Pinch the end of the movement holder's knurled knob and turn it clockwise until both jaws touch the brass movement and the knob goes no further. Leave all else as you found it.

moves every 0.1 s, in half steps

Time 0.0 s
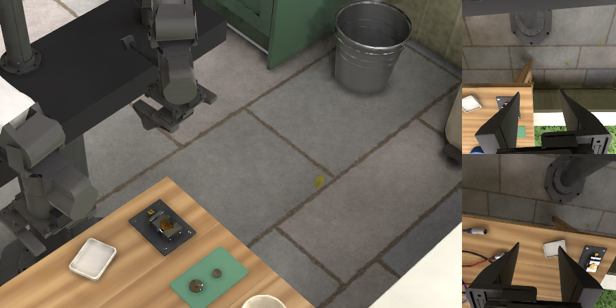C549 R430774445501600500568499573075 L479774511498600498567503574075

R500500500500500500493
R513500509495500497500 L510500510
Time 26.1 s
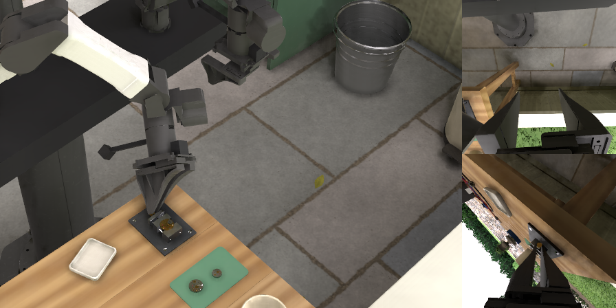C549 R478796473520555419558559555009 L510773544500600500568500573075

R504492493543500455500
R506492494554498443500
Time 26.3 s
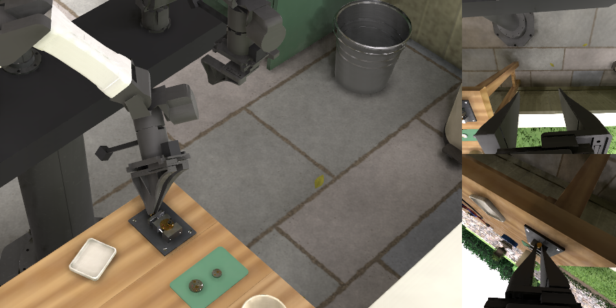C549 R479796472532563430567537564009 L510773544500600500568500573075

R507490495560498435500
R507488495562498431500
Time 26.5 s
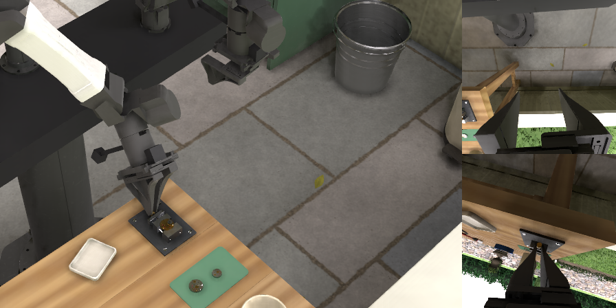C549 R479795472547568443572508569009 L510773544500600500568500573075

R506488497562498431500
R505490496561498430500
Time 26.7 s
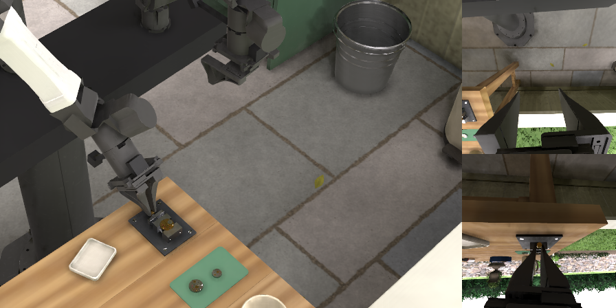C549 R479795472558567454571486569009 L510773544500600500568500573075

R501498498559498434500
R498504499560498435500
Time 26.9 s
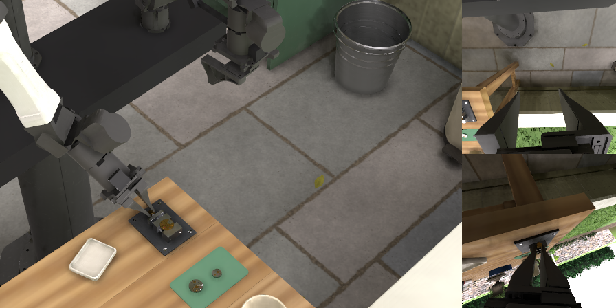C549 R478794471576558470561451562009 L510773544500600500568500573075

R495506502561496438500
R494506503560496439500
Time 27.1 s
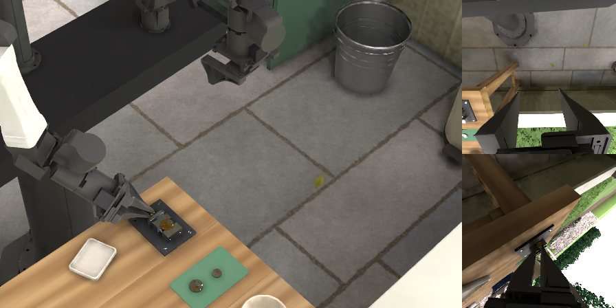C549 R478794472588544483547427550009 L510773544500600500568500573075

R491506504545496454500
R492506502529498472504
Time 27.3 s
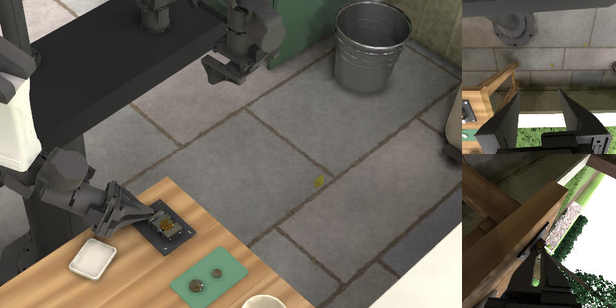C549 R477794472594533489534415539009 L510773544500600500568500573075

R493508501515500490500
hold
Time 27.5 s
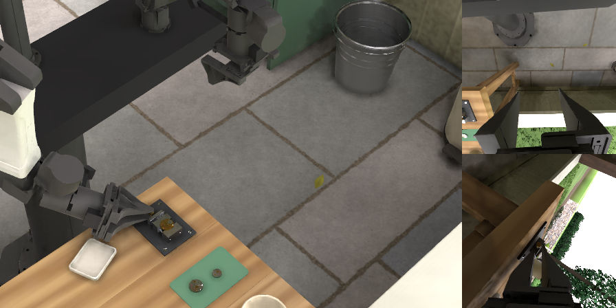C549 R477794472595530490531412536013 L510773544500600500568500573075

hold
R495508502
R499504502493500510500
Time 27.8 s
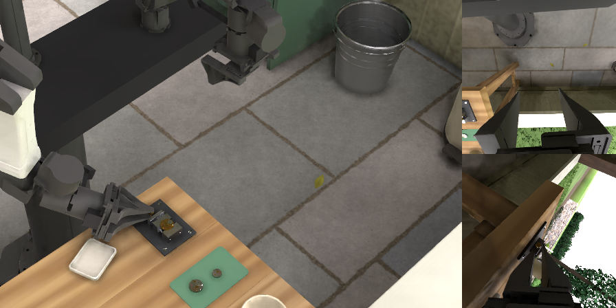C549 R477794472595530490531412537013 L510773544500600500568500573075

R505498503481500519507
R512494499461502538500
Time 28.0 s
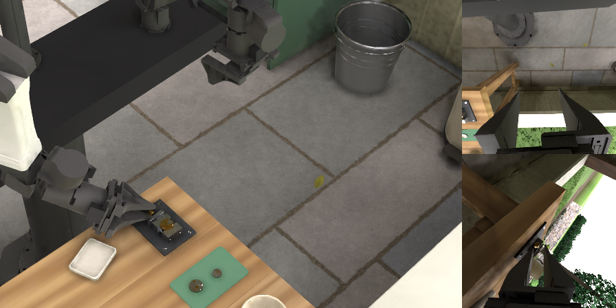C549 R478793472594533489535416541020 L510773544500600500568500573075

R512498499448504554500
R510498499440506561500
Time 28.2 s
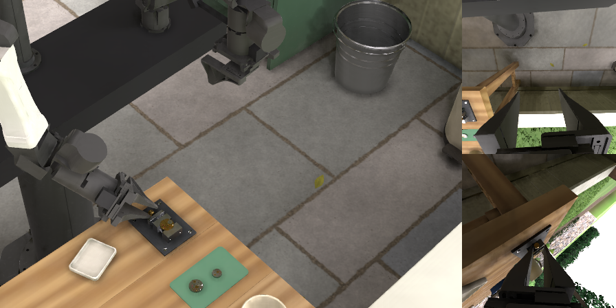C549 R479794473584551479553436556020 L510773544500600500568500573075

R505500496439506562500
R500504496437504566500
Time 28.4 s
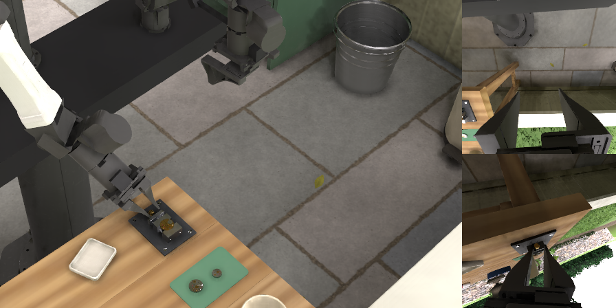C549 R479795473571562466565462566020 L510773544500600500568500573075

R496510495437502566500
R498508499437502566500
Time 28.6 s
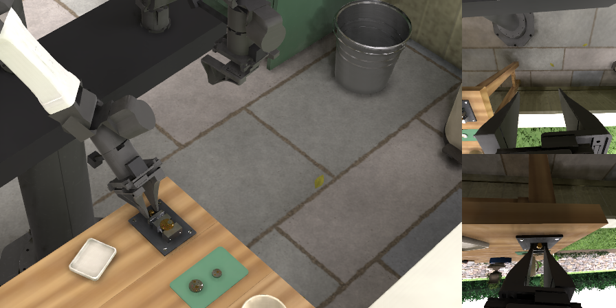C549 R479796472555568452571492570020 L510773544500600500568500573075

R499508502437502566495
R499506502438502564500
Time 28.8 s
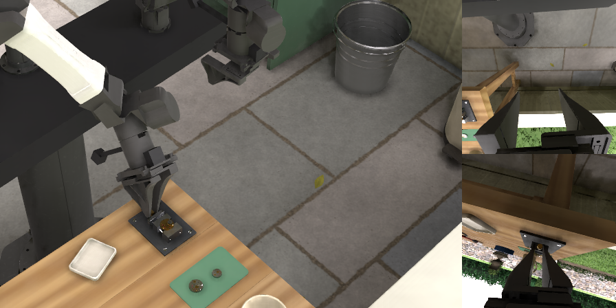C549 R479796473539567437570522568015 L510773544500600500568500573075

R497506501441502563500
R497504501451500553500
